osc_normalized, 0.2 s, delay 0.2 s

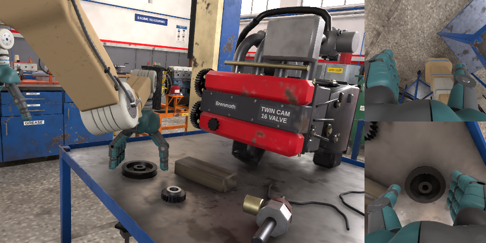R 578 -310 42, 0 1 -100, 0 100 1, 136, tips 0 -83 181, 43 79 184, 14 79 184, -14 79 184, -43 79 184. L 653 242 144, 0 0 -100, 0 -100 0, 156, tips 0 97 180, 43 -93 183, 14 -93 183, -14 -93 183, -43 -93 183. Camera -330 -543 379, 97 11 -20, 12 -99 7

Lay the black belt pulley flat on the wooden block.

[0.001, -0.001, -0.017, 0.000, 0.000, 0.000, -0.48, 0.000, 0.020, -0.012, 0.000, -0.043, -0.004, 0.000, -0.043, -0.004, 0.000, -0.043, -0.004, 0.000, -0.043, -0.004, 0.000, 0.000, 0.000, 0.000, 0.000, 0.000, -1.00, 0.000, 0.000, 0.000, 0.000, 0.000, 0.000, 0.000, 0.000, 0.000, 0.000, 0.000, 0.000, 0.000, 0.000, 0.000]
